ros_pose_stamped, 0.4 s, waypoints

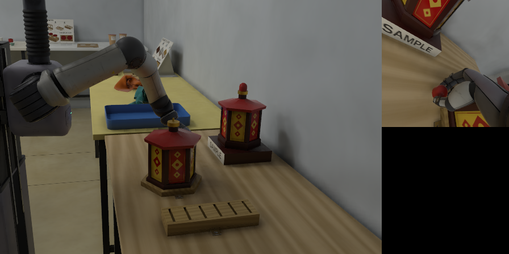R 500 72 57, 0 0 -100, 85 -53 0, 23, tips 13 21 105, 18 57 106, 3 56 105, -10 50 102. Base. Camera 343 -1185 564, 13 94 -31, 99 -13 4
pose: {position: {x: 0.5004, y: 0.0722, z: 0.0571}, orientation: {x: -0.875, y: -0.485, z: 0.000, w: 0.000}}
gripper: {position: 0.0228}
thumb: {thumb_x: 0.0127, thumb_y: 0.0208, thumb_z: 0.1045}
index: {index_x: 0.0176, index_y: 0.0567, index_z: 0.1056}
middle: {middle_x: 0.0031, middle_y: 0.0558, middle_z: 0.1052}
ring: {ring_x: -0.0104, ring_y: 0.0502, ring_z: 0.1022}
base: {forward: 0.0000, left: 0.0000, turn_left: 0.000}

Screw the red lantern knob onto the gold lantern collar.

pose: {position: {x: 0.5030, y: 0.0920, z: 0.1571}, orientation: {x: -0.779, y: -0.627, z: 0.001, w: -0.003}}
gripper: {position: 0.0081}
thumb: {thumb_x: 0.0134, thumb_y: 0.0305, thumb_z: 0.1026}
index: {index_x: 0.0173, index_y: 0.0497, index_z: 0.1038}
middle: {middle_x: 0.0034, middle_y: 0.0533, middle_z: 0.1051}
ring: {ring_x: -0.0104, ring_y: 0.0501, ring_z: 0.1022}
base: {forward: 0.0000, left: 0.0004, turn_left: 0.000}
